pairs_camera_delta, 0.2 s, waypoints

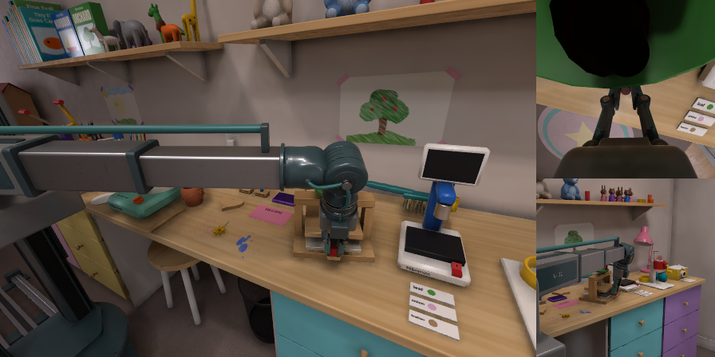R 151 154 553, 11 76 65, 98 1 -18, 17. Camera 443, -7 -90 -44

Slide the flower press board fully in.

position x=+0 y=-1 z=+1 rotation rx=+0.0 ry=-0.3 rz=-0.1 grip=+12
